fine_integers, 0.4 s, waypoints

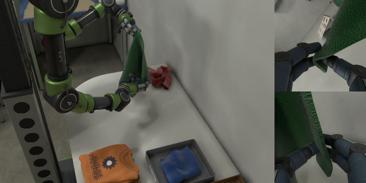R 469 36 183, 90 39 -17, 39 -92 0, 0, tips 0 -6 142, 12 6 144, -12 6 145. L 436 100 437, 9 -99 -8, 82 12 -56, 0, tips 0 5 141, 12 -7 144, -12 -6 144. Base. Camera 61 -1103 1152, 23 72 -65, 95 -30 0
46917,3593,18332,-21824,-4499,-18295,0,0,-599,14241,1151,589,14448,-1152,596,14459,43559,10046,43663,8195,17320,-15210,0,0,455,14117,1151,-673,14431,-1151,-564,14359,0,0,0

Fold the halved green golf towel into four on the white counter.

46905,3615,18343,-21820,-4499,-18297,0,0,1735,12760,1151,-1347,13468,-1151,-1344,13476,43576,10052,43662,8204,17318,-15206,0,0,-1585,12818,1152,1179,13426,-1151,1049,13494,-2,2,0
